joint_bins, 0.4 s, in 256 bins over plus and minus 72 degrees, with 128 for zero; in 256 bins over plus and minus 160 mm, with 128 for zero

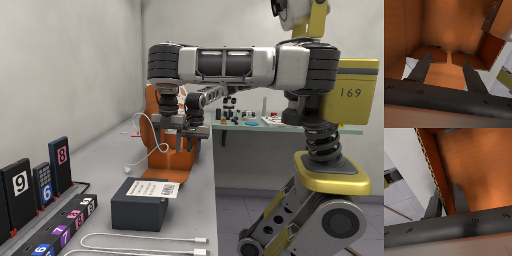R joints 73 33 -94 109 72 -82 -18, 378 -93 33, 1 0 -100, 100 10 1, 22. L joints 91 12 -104 86 91 -76 -11, 445 5 84, 1 0 -100, -100 -9 -1, 61. Torso joints 387. Base. Camera 140 786 354, 26 -94 -23, -96 -28 2

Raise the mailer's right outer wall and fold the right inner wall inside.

137 134 137 135 141 119 128 50 128 128 128 128 128 128 128 143 128 128 128 128
